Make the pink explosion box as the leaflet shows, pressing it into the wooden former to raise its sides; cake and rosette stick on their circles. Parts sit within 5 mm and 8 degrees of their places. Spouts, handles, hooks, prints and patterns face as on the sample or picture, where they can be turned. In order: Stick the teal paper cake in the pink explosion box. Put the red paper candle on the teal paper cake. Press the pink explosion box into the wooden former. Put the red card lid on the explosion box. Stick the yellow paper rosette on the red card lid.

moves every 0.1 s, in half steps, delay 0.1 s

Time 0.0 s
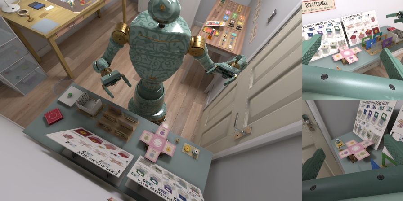C559 R476673366565509424424501435110e430717461 L605651381418507443447530579110e641704455

hold
R501494502e492492502 L501494502
R501482502e481474507 L501482502e503482505
R501468502e475454508 L501468502e505464511
R499454502e475442508 L501456504e507452511
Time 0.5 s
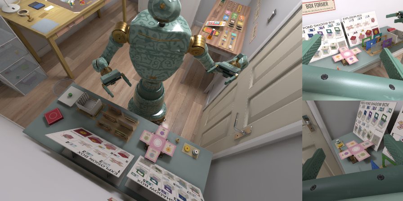C559 R476671366565509424424501435110e428714461 L605649381418507443447530579110e641703455

R499446502498500501500e474438505 L499446504e512446505
R501446502e477440500 L498446501e513448503
R500456500e484448502 L499454498498500501500e508454506
R500462500e491452504 L500460500e504458507
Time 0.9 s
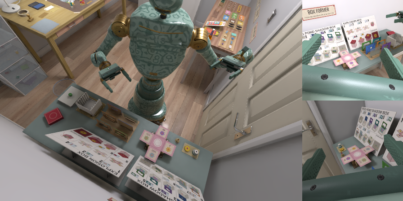C559 R476659366565508424424500435110e423701462 L605637381418507443447530579110e644691456

R500464500e491454506 L501464502500500500500e502460508
R500460500e491450504 L500462500e503456505
R500458500e488448503 L499458498e505454505
R500460500502500499500e488448503 L502460499e505454505
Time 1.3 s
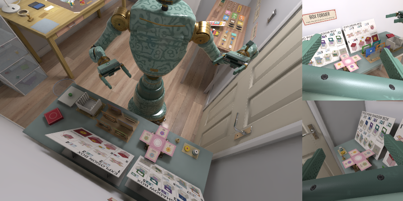C559 R476650366565508424424500435110e421690463 L605628381418507443447530579110e645682458

R500466500e489450507 L500466500e503458510
R500480500e493456512 L499478498e499464513
R498494499e492474510
hold
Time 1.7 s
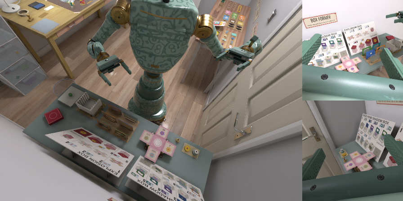C559 R476644366565509425424500435110e419679464 L605622381418507443447530579110e645673460

L500500500502500499500
hold
hold
hold
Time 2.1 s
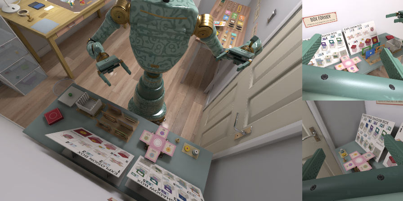C559 R476645366565509425424501435110e418678465 L605622381418507443447530580110e645672460

L496494499499500502500
L491488498495504505500
L485480498492508508500e502500493
L479472497488510516500e502498493
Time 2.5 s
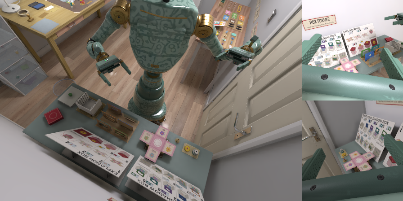C559 R476645366565509425424501435110e418678465 L603621381417504444448530580110e645673459

L472464497485512521500e499502488
L470454495484514527500e499502482
L469446493484514533500e499502480
L475440490486514541500e498504476
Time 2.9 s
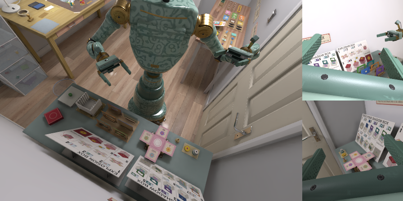C559 R476645366565509424424501435110e418678465 L597612380413483453450530582110e646672456

L481438484489512546500e497502474
L489438474495510551500e497502472
L496446462502506555500e496502470
L501458446513502557500e496502470
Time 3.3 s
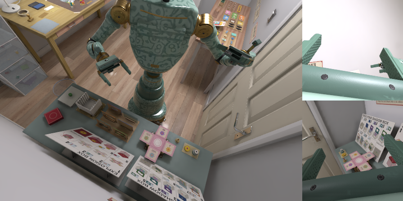C559 R476645366565509424424501435110e418678465 L594600376419455462449520584110e646672451

L504478429527500555500e496502468
L502504413538498552500e496500468
L492534399550494543500e498498469
L478570390562494532500e498496469
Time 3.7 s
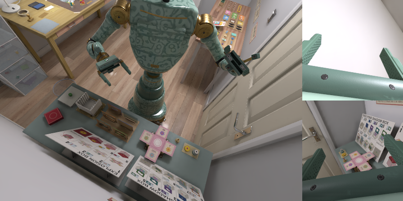C559 R476645366565509424424501435110e418678465 L594596358446434448449477583110e645673443

L464608392571494519500e497496472
L453648397577490503500e497496474
L447684415578488484500e498494478
L453708440576490466500e499494482
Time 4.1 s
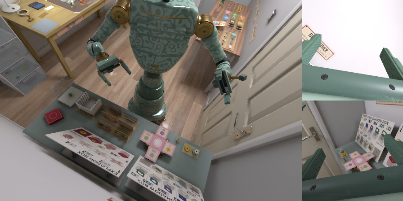C559 R476645366565509424424501435110e418678465 L585623335455466417448434555110e644672437

L462722466574494450500e502494483
L474724494569498441500e502494483
L489710521563504438500e503492487
L507682542557510440500e505490488
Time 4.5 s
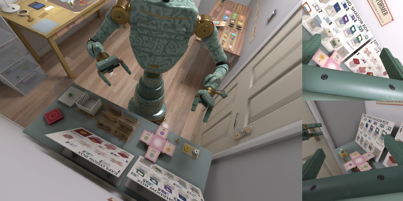C559 R476645366565509424424501435110e418678465 L577671330458529414422440518110e643672433

L522658552551512443500e508490490
L535634557546512447500e506490490
L539610556539512451500e506490492
L541588554535514458500e504492493
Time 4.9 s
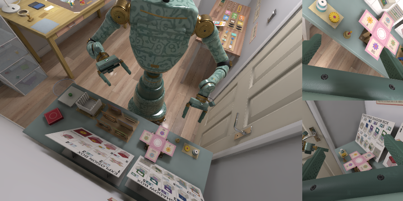C559 R476644366565509425424501435110e418678465 L582704341473572436404473510110e644670432

L538568550530512465500e502494493
L532552543525510471500e503496495
L527536532519510477500e501496496
L521524524512506484500
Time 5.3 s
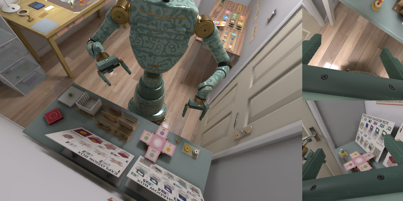C559 R476645366565509425424501435110e418678465 L590719352489588454401496516110e645669431

L510512514506504492500
L503504505503502497500
hold
hold
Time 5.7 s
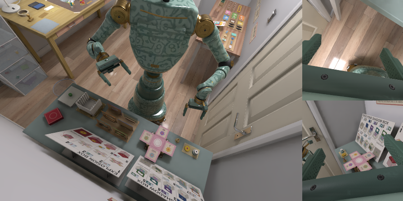C559 R476645366565509425424501435110e418678465 L592721354492591458402500519110e645668430

hold
B501500500
B504500500
B509501501
B513502502
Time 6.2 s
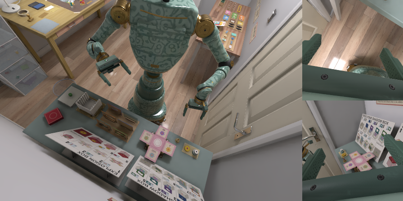C559 R476644365565508425424500435110e418678464 L592721353492591458402500519110e645668429

R501500498 B517502502
B520502502
B523502503
B526502503
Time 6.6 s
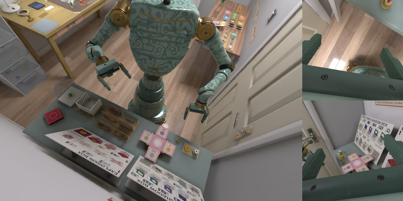C559 R477644358565509425425500434110e418678456 L593721346492591458402500518110e645668423

B529503503
B530503504
B532503504
B532503504
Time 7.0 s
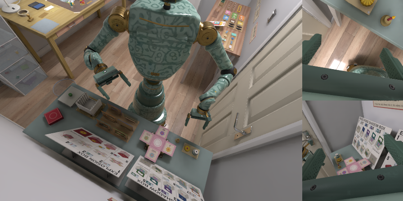C559 R477645345566509426425501434110e418678443 L594721335493591458401500517110e645668412

B532503504
B531503504
B531503503
B529503503
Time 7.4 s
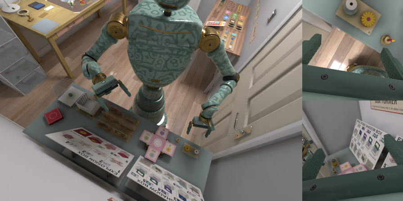C559 R479644330567509426426501433110e418678427 L595721321493591458401500516110e646668399

B527503503
B524502503
B521502503
B517502502
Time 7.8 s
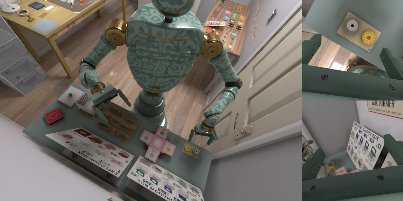C559 R480644317568509427427501432110e418678414 L596721309494591458401500515110e646668388

B514501501
B510501501
B505500501
hold
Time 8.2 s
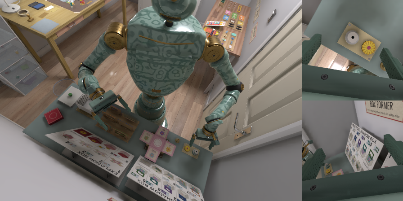C559 R480645310568509427427501432110e418678407 L597721303494591458401500514110e647668382

hold
hold
hold
L500510498502500500460
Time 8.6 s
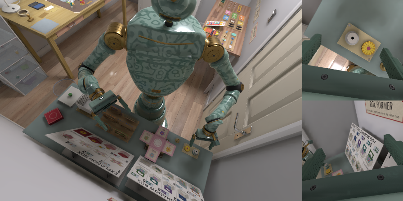C559 R480644310568508427427501432110e418678407 L597721303494591458401500514110e646668382

L497522497504500499460
L496536491508500498460
L495548487510500500478
L497548486508500500500
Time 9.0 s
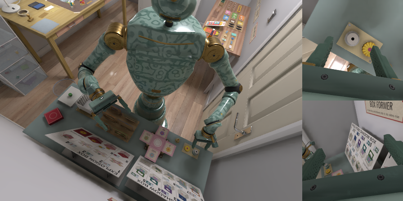C559 R480644310568509427427501432110e418678407 L596726302495592461401500514064e644670380

L498538488
L498530492
L501520494
L499510496
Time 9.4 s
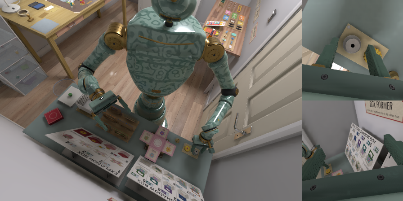C559 R480644310568509427427501432110e418678407 L596735299495593465401500514052e640674378

hold
L500500500
L500500500500500500470
hold
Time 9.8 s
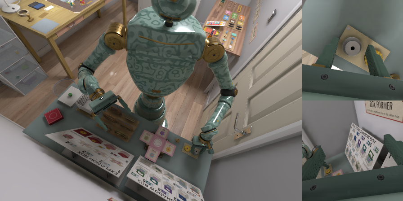C559 R480644310568509427427501432110e418678407 L596737299495593465401500514052e639674378

hold
hold
hold
hold
L500486502
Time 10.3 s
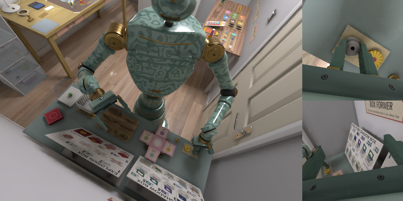C559 R480644310568509427427501432110e418678407 L596737299495593465401500514024e639674377

L500472502
L496458501
L490452502500502500500e505492495
L477462505500506500500
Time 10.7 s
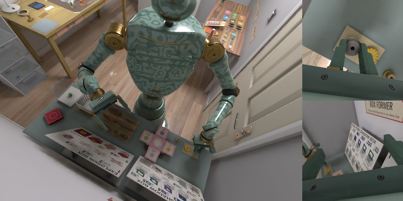C559 R480644310568509427427501431110e418678407 L595730299495593465401500515024e640672377

L459478511500510500500
L434486516500512500500
L412486521500512500500
L401486525502512500500
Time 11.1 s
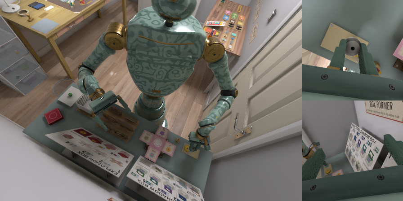C559 R480644310568509427427501432110e418678407 L584725302492593465402500522024e638674375

L399488526502514500500e442534480
L395488526500514500500e435534483
L397488526500514500500e435528481
L395488526500516500500e432524478
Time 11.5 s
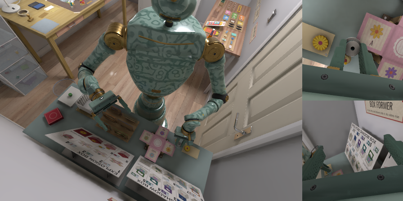C559 R480644310568509427427500432110e418678407 L561722307489593466405500532024e626680370

L398490528500516500500e430522480
L405490524500514502500e433518484
L415490522500512502500
L440492515500508500500
